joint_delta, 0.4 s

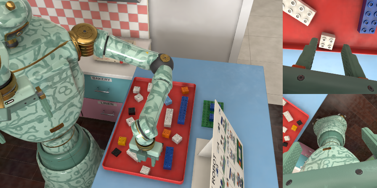R joints 143 23 -94 93 -94 126 -152, 404 -78 473, 0 0 -100, 0 -100 0, 110. L joints 76 45 -81 102 -140 103 145, 485 214 75, 0 -1 -100, 85 52 -1, 44. Torso joints 287. Base. Camera 893 -48 964, -58 37 -73, 59 80 -6

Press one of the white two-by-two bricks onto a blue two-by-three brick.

R500501500500500500500500 L486474497478490485508500 B500500500
